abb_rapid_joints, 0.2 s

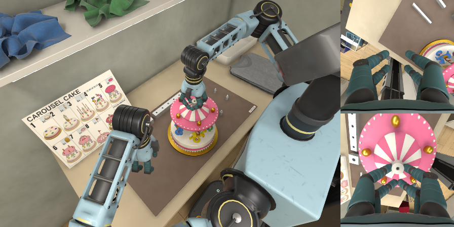R joints 116 33 -101 116 -69 84 68, 374 -67 1105, -1 0 -100, -98 -21 1, 17, tips 18 -15 131, 19 18 131, -19 7 128, -19 -7 127. L joints 95 68 -75 133 -75 102 7, 342 221 1118, 0 0 -100, 51 -86 0, 32, tips 19 24 131, 19 -24 131, -19 -24 131, -19 24 131. Torso joints 760. Base. Camera 108 334 1664, 43 -44 -79, -76 -65 -6
T_ROB_R: MoveAbsJ [116.1,32.9,-101.5,116.2,-68.8,83.6,67.6], vmax, fine, tool0;
T_ROB_R: g_MoveTo 17.2;
T_ROB_R: Set_thumb [18.3,-15.4,130.8];
T_ROB_R: Set_index [18.6,18.0,130.9];
T_ROB_R: Set_middle [-18.6,7.0,127.7];
T_ROB_R: Set_ring [-18.6,-6.6,127.5];
T_ROB_L: MoveAbsJ [94.8,68.3,-75.4,132.8,-75.5,102.5,7.2], vmax, fine, tool0;
T_ROB_L: g_MoveTo 32.0;
T_ROB_L: Set_thumb [18.5,24.0,130.7];
T_ROB_L: Set_index [18.6,-24.2,130.9];
T_ROB_L: Set_middle [-18.6,-23.8,131.2];
T_ROB_L: Set_ring [-18.6,23.9,131.1];
Set_torso [759.5];
Set_base [0.0,0.0,0.0];

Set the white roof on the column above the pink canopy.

T_ROB_R: MoveAbsJ [116.0,32.9,-101.6,116.2,-69.0,83.4,67.6], vmax, fine, tool0;
T_ROB_R: g_MoveTo 2.5;
T_ROB_R: Set_thumb [18.3,-10.3,129.7];
T_ROB_R: Set_index [18.6,10.0,128.8];
T_ROB_R: Set_middle [-18.6,6.0,127.7];
T_ROB_R: Set_ring [-18.6,-5.6,127.5];
T_ROB_L: Set_thumb [18.5,24.3,130.9];
T_ROB_L: Set_index [18.6,-24.6,131.0];
T_ROB_L: Set_middle [-18.6,-23.6,131.2];
T_ROB_L: Set_ring [-18.6,24.2,131.1];
Set_base [0.0,0.1,0.0];
